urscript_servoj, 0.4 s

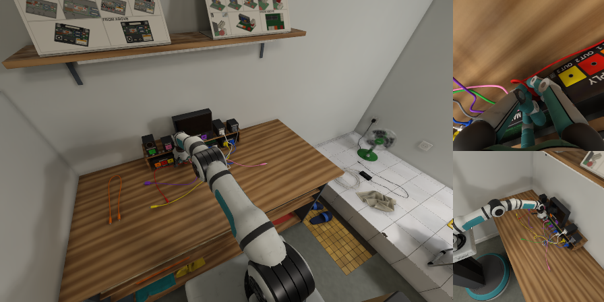R joints -7 75 42 -2 44 6, 865 88 39, 31 1 -95, 95 3 31, 26, tips 0 28 100, 9 -3 148, 12 13 149, -12 13 147, -9 -3 148. Torso joints 714. Base. Camera 21 154 866, 67 -30 -68, -41 -91 0
servoj([-0.1157, 1.3171, 0.7321, -0.0356, 0.7712, 0.1053])
rq_move(213)
set_thumb([0.000, 0.028, 0.100])
set_index([0.009, -0.003, 0.148])
set_middle([0.012, 0.013, 0.149])
set_ring([-0.012, 0.013, 0.147])
set_little([-0.009, -0.003, 0.148])
set_torso([0.714])
set_base([0.000, 0.000, 0.0000])

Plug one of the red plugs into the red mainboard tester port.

servoj([-0.1160, 1.3102, 0.7458, -0.0368, 0.7700, 0.1073])
rq_move(206)
set_index([0.017, -0.012, 0.148])
set_middle([0.008, 0.013, 0.146])
set_ring([-0.020, 0.023, 0.147])
set_little([-0.019, -0.010, 0.149])
set_base([0.000, 0.000, 0.0001])
